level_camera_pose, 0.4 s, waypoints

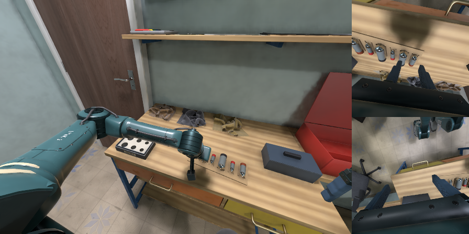R 411 314 115, 0 100 0, -94 0 34, 110. L 89 438 352, 22 85 49, -91 1 41, 44. Base. Head 20 34. Camera 1311, 0 56 83, 100 0 0
R603578279500600500406500534110 L522609338522585549409501541044 B500500500 E500500

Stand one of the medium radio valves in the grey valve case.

L521615345531571563410500544032
